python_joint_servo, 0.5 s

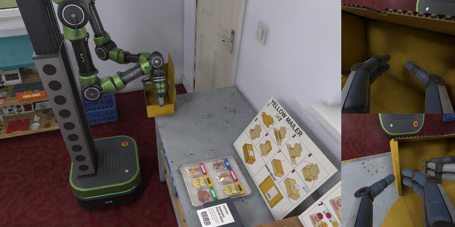R joints -4 -7 119 -30 -111 -97, 404 -223 93, 1 21 -98, 1 98 21, 15, tips 0 -15 143, 12 17 145, -12 17 145. L joints -40 7 92 -11 -109 -46, 409 -90 28, 5 -43 -90, -9 90 -43, 32, tips 0 24 144, 12 -25 147, -12 -25 147. Torso joints 647. Base. Camera 274 -1394 977, 12 77 -63, 98 -18 -3
right.servo_j([-0.064, -0.117, 2.073, -0.526, -1.942, -1.689])
right.gripper.move(0.015)
right.move_thumb(0.000, -0.015, 0.143)
right.move_index(0.012, 0.017, 0.145)
right.move_middle(-0.012, 0.017, 0.145)
left.servo_j([-0.706, 0.127, 1.605, -0.184, -1.905, -0.808])
left.gripper.move(0.032)
left.move_thumb(0.000, 0.024, 0.144)
left.move_index(0.012, -0.025, 0.147)
left.move_middle(-0.012, -0.025, 0.147)
torso.move(0.647)
base.move(0.000, 0.000, 0.000)

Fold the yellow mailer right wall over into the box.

right.servo_j([-0.012, -0.121, 2.042, -0.516, -1.894, -1.719])
right.gripper.move(0.033)
right.move_thumb(0.000, -0.025, 0.145)
right.move_index(0.012, 0.025, 0.146)
right.move_middle(-0.012, 0.025, 0.146)
left.servo_j([-0.701, 0.117, 1.575, -0.175, -1.865, -0.807])
left.gripper.move(0.063)
left.move_thumb(0.000, 0.056, 0.147)
left.move_index(0.012, -0.024, 0.147)
left.move_middle(-0.012, -0.025, 0.146)
torso.move(0.646)
